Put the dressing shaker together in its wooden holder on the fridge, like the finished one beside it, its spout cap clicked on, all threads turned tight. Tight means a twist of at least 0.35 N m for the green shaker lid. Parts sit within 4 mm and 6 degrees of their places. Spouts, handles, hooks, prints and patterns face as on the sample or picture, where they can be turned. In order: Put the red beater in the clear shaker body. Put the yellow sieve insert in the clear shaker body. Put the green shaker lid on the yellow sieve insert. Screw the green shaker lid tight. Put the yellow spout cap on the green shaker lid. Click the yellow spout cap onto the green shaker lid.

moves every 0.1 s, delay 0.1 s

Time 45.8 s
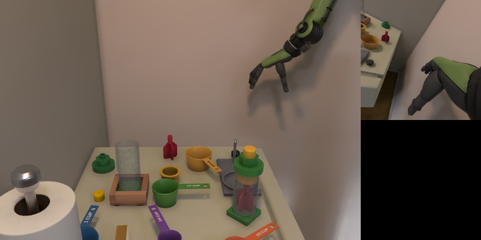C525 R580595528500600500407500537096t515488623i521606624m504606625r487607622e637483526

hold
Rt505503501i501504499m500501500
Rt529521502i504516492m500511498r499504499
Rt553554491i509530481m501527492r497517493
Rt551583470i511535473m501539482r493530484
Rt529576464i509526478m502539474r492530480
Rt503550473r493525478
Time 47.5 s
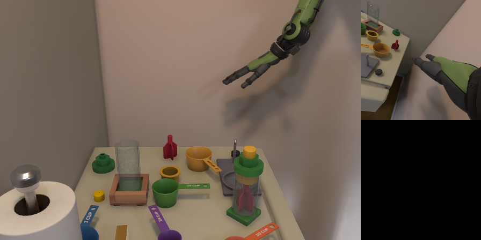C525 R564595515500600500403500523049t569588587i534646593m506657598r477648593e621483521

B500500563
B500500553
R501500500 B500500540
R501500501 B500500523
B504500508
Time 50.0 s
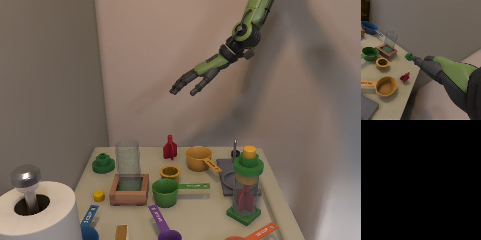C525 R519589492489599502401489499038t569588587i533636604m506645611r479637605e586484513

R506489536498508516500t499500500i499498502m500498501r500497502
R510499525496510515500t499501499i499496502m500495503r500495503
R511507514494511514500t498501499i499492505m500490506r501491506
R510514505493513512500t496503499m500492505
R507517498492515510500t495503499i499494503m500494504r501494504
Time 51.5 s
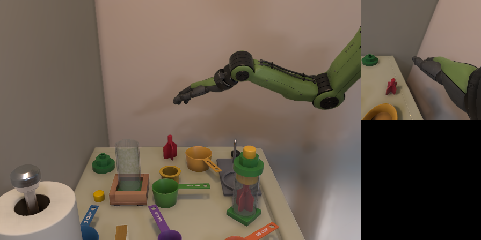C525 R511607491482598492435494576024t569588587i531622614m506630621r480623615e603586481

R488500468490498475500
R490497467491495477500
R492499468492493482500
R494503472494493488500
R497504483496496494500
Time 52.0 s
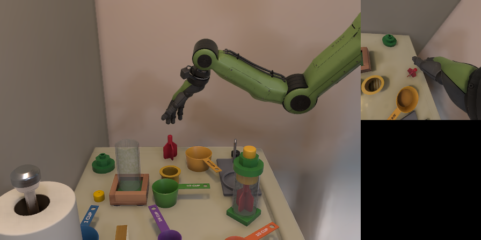C525 R507607475520596478436529571024t569588587i531622614m506630620r480623615e583580468

hold
R500500499500500500500
R500500500
Rr505497502
Rr505494503
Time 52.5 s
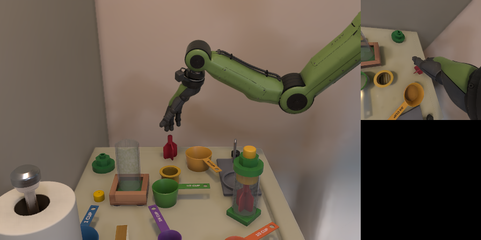C525 R507608470526593476435536567024t569588587i531622614m506630620r480623615e580579465

Rr505494503
Rr500494503
Rr497493503
Rr497493503
Rr497493502
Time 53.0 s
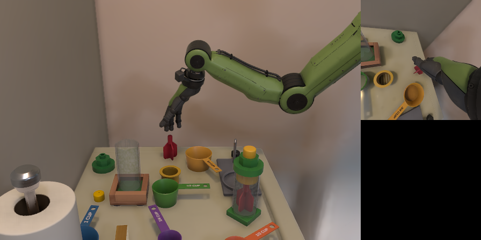C525 R507608470526594476435535567024t569588587i531622614m506630620r483613620e580579465

Rr498493502
Rr499493502
Rr500493502
Rr501493502
Rr501493501
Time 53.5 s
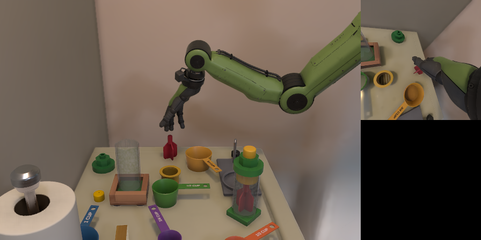C525 R507608470526594476435535567024t569588587i531622614m506630620r481602624e580579465

Rr501493501
R501501500
R501506500r501495501
R502513500500499500500r501495500
R502515499r501495500
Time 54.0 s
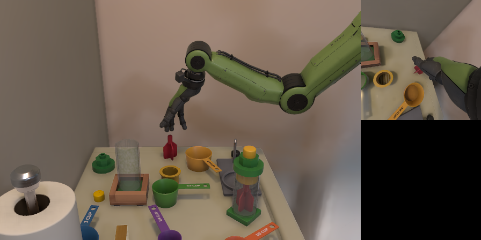C525 R507610470526594476435535567024t569588587i531622614m506630620r482593625e581580465

R501513499r500495500
R501511500r500495500
R500511500500499500500r500495500
R500508500r501496500
Rr501496500
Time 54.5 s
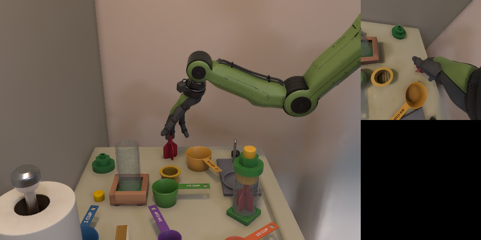C525 R508616470526594476434535566024t569588587i532622614m505631620r483585625e583581465

Rr501496500
Rr501496500
R500499500r501496500
R500491499500501500500r500496500
R499480498r500496500
R493466493500494500500r500496500
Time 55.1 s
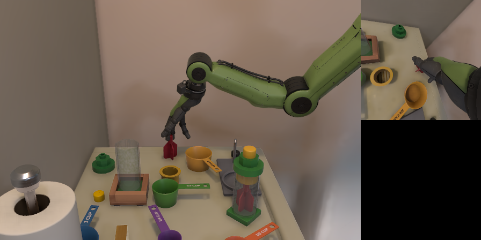C525 R508614470526594476434535567024t569588587i532622614m505631620r484578625e582581465

R487457487500487500500r501496499
R481452480500481500500r501496499
R478451477500477500500r501496499
R477451475500475500500r500496499
R478453473500475499500r500496499
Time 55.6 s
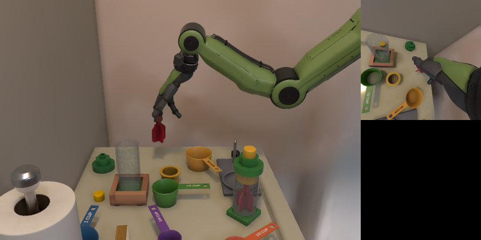C525 R499591462532594485417535544024t569588587i532622615m505631620r485572624e568569459

R479456470500476500500r500496499
R481460467500476500500r501496499
R485474463500476500500r501496499
R488488461500476500500r501496499
R490502465500481500500r500496499
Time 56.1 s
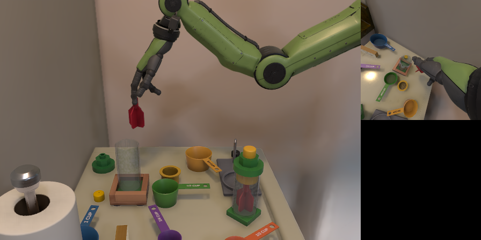C525 R490572446536593501407536503024t569588587i532622615m505631620r486566622e557554447

R490509474500487501500r500496499
R493508486500493501500r500496499
R497503495500497500500r501496499
R500500499r501496499
Rr501496498
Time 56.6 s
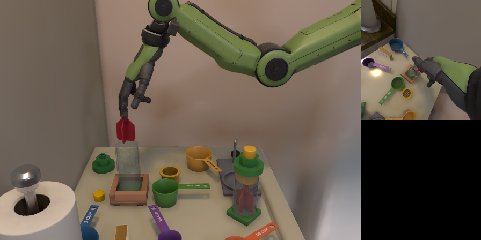C525 R486574437535593507408536486024t569588587i532622615m505631620r487560621e556553443

Rr501496498
Rr500496498
R500501500r500497499
R500506500r500497499
R499513501r501497499
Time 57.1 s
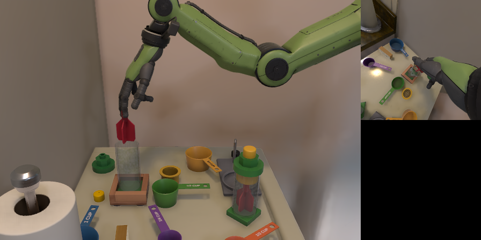C525 R487574437535593507408536486024t569588587i532622615m505631620r487554618e556553443

R499519501r501497499
R500523501r501497499
R501529500r500497498
R501534500500500500500r500497498
R501537499r500497498
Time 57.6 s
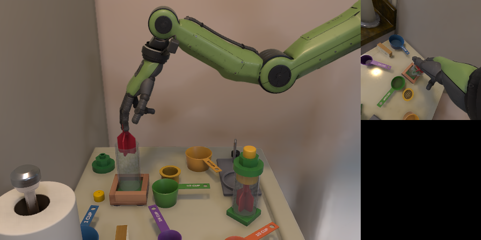C525 R486587437535593507408536486024t569588587i532622615m505631620r488550616e559559443

R501537499r500497498
R501535500
R501532500r501497498
R500524500
R500516500
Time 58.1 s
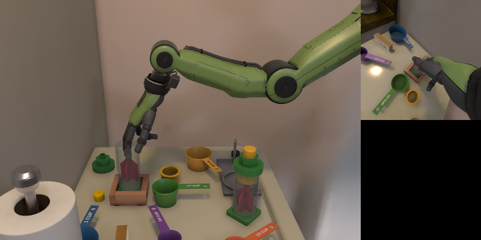C525 R487605437536593507408536486024t569588587i532622615m505631620r489546614e563564443

R500508500r500498499
hold
Rr500499500
hold
Rm500503498
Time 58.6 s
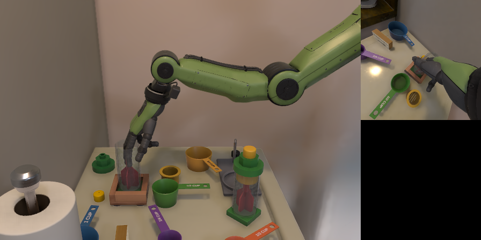C525 R487608437535593507408536486024t569588587i532622615m505631620r489544613e564565443

hold
Rm500503498
Rm501503498
hold
hold
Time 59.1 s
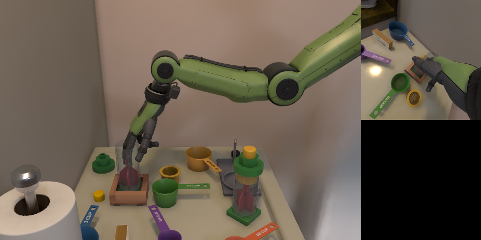C525 R487608437535593507408536486026t569588587i531622615m505635618r489544613e564565443

hold
hold
hold
hold
R501489499
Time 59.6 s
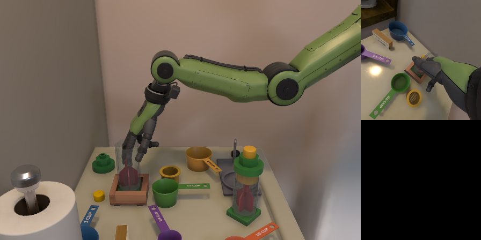C525 R487608437535593507408536486026t569588587i531622615m506636617r489544613e563565443

R501476499
R500465499500499500500
R500461500m499502499
R500464500m499502498
R500472500
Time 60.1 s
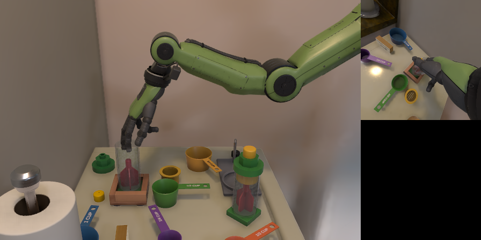C525 R487593437535593508408536485027t569588587i531622615m505637617r489544613e560561443

R500484500m499501499
hold
hold
hold
hold
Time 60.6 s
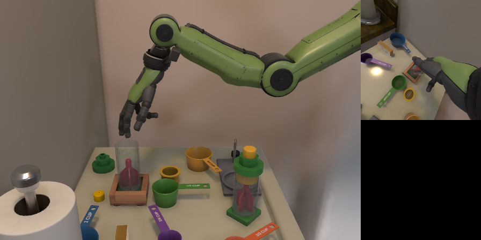C525 R487588437535593508408536486027t569588587i531622615m504638615r489544613e559559443

Rt504491506i497498502m500493504r500500499
Rt503462523i492493505m499461510r501495492
Rt481430537i488488508m500417490r501491475
Rt448415530i490488507m502417460r501495462
Rt448435516i492490505m503448454r500500466
Rt465464501m502484470r499505478
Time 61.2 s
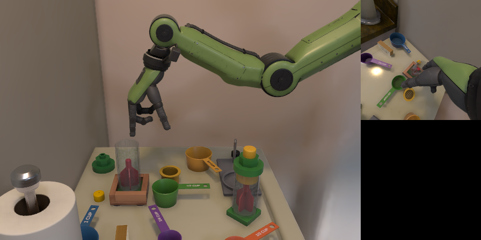C525 R487588437536593508408536486059t531503627i518609623m506546588r490536575e559559443

Rt485485497i497497501
Rt493493498m500499494
R500500500500502501500t495505500i499496501m500500495
R500498502498508504500t498505501
R500496504496514508500t499505501i500496501
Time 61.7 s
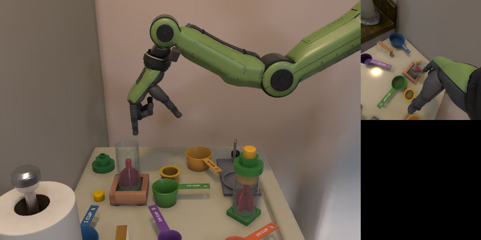C525 R487587437535594506407535487066t516492624i515603625m506543575r490540566e560559443

R502495506495517511500t499503501i500496501
R503496506494518512500t500508501i500492502m500500498r500500499
R504497506493519512500t500501500i500497501m500500499r500501500
R505497506492519511500t500505501i500494501m500500499r500500499
R505498505491519510500t500509501i500490501m500500497r500500497
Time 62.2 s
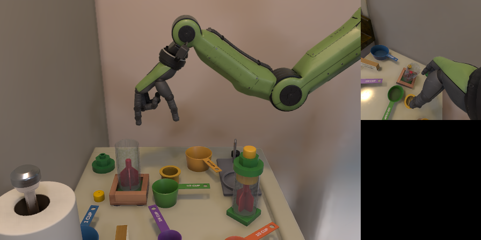C525 R488585439511598485403514519056t515498625i515595627m506543573r490540566e569572446

R505499505490519509500t500513501i500487501r500500497
R505500506490519508500m500500497r500500497
R506500506489519507500t500493499i500508499m500500503r500500503
R506500505488518507500t500487498i500513498m500500504
R507501505488518508500i500512498
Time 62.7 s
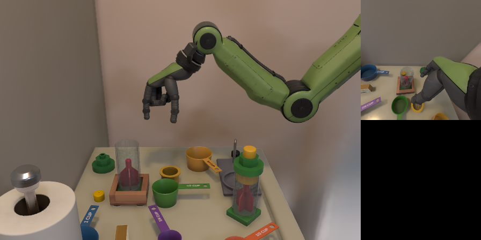C525 R490585442488593466414507550050t515502626i515592627m506543573r490540565e578580449

R508501505488517508500
R508501505489515507500
R505501503493509505500
hold
hold
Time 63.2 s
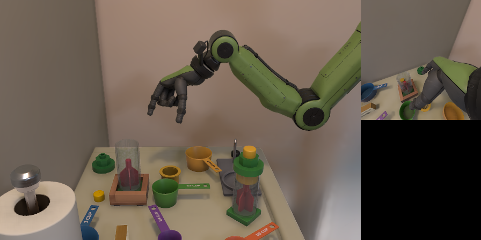C525 R492585443470585456425508566059t515497624i515597626m506544574r490540566e586585452

hold
hold
hold
R500504500e500504500
R500511500e500510500
R500518500e500517500
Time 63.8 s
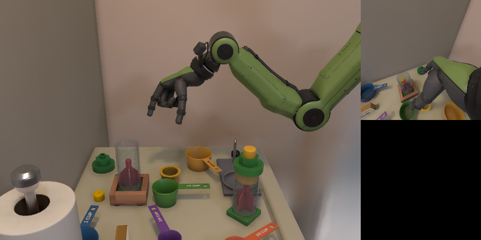C525 R492587443471585457425508566059t515497624i515597626m506544574r490540566e586587452

R500523500e501521500
R500527500e502523500
R500524500e501522500
R500520499e500521500
R500520499e500521500
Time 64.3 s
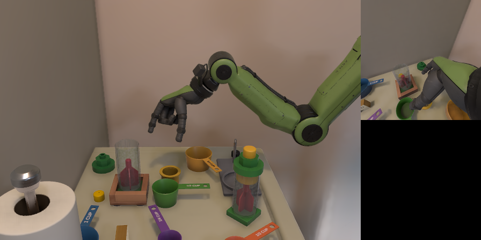C525 R492600443471585456425508566059t515497624i515597626m506544574r490540566e587599452

R500521500e500521500
R500521500e500521500
R500520500e499520500
R500520500e499520500
R500519500e499520500
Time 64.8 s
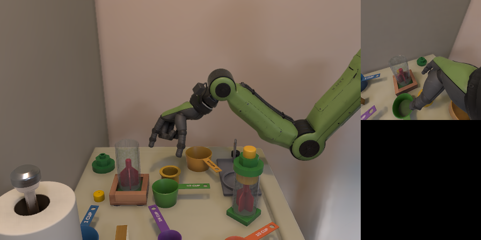C525 R492611443471585456425508566059t515497624i515597626m506544574r490540566e587610452

R500514500e497519500
R500507500e497512500
hold
hold
hold
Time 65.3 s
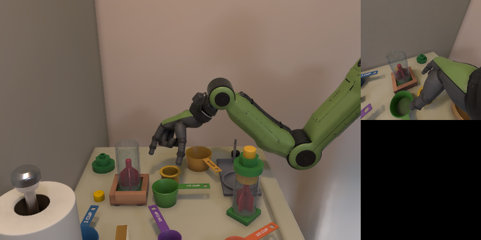C525 R492615443471585457425508566059t515497624i515597626m506544574r490540566e585615452

hold
R505507505499502504500
R509514510498505508500
R512517512497506511500
R510516510497505512500
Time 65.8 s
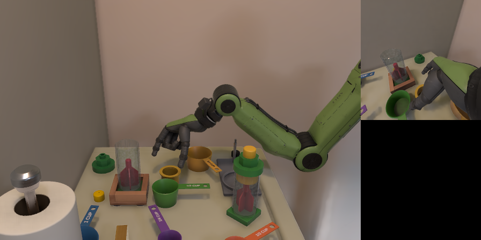C525 R494619447460581456428502570059t515497624i515597626m506544574r490540566e595620455

R506511505498503508500
hold
hold
hold
R500508499500500500500t500505500i500496500
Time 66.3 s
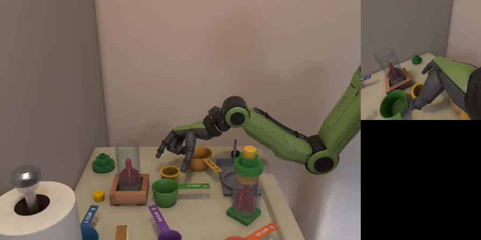C525 R496622448453577456430499571059t515497624i515597626m506544574r490540566e601622456

R500515499t500513500i500489500
R500518499500499500500i500489500
R500516499t500512500i500489500
R500511500t500502500i500498500
R500504500t500507500i500494500m500500498r500500498
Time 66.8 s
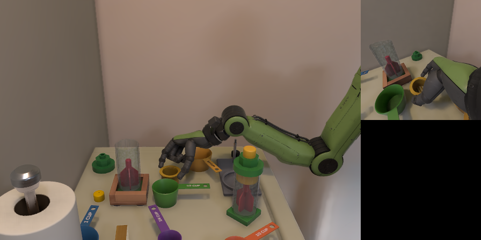C525 R496629447454577455429499571038t515510624i515584626m506544574r490540566e603623456

Rt500501500i500499500m501500500r500500499
Rt500506500i501494500m500500499r500500498
Rt500507499i501492499m500500497r500500497
hold
Rt500509499i500491499m500500497r500500497
Rm500500497r500500497
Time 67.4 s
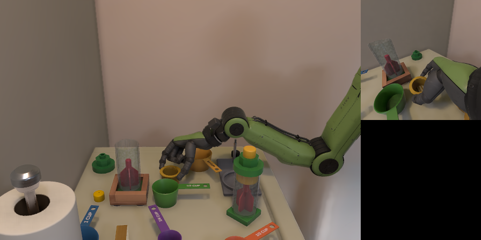C525 R496630447454577455429499571036t515512624i516582625m506544571r490540562e604624456

R500498500m500500497
R500490500m500500497r500501497
R500479501500500499500
R499467503502500497500m500500497r500501497
R497458505504499496500
